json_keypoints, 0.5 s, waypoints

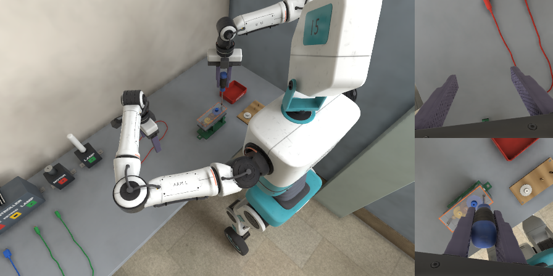R 433 -21 260, -1 1 -100, -64 -77 -1, 29. L 426 367 185, 0 0 -100, 100 6 0, 87. Base. Camera -112 483 1006, 42 -32 -85, -62 -78 -2
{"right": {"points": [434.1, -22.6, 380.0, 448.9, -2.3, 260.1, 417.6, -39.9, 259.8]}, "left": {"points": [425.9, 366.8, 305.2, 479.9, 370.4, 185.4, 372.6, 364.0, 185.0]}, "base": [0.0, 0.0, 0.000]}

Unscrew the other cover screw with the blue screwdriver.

{"right": {"points": [433.7, -22.3, 372.5, 440.0, -13.6, 252.6, 426.0, -27.9, 252.5]}, "left": {"points": [425.7, 366.8, 305.5, 479.8, 370.3, 185.7, 372.6, 364.0, 185.3]}, "base": [-0.1, 0.0, 0.000]}
